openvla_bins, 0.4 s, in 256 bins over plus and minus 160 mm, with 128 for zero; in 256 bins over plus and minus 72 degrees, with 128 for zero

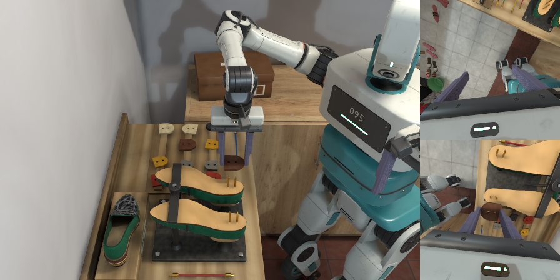R 66 54 1145, 0 75 66, -100 -1 0, 55. L 377 138 811, 0 75 66, -49 -58 65, 128. Camera 1857, 0 -75 -66

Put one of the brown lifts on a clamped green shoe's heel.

127 150 112 128 128 128 91 128 128 128 128 128 128 255
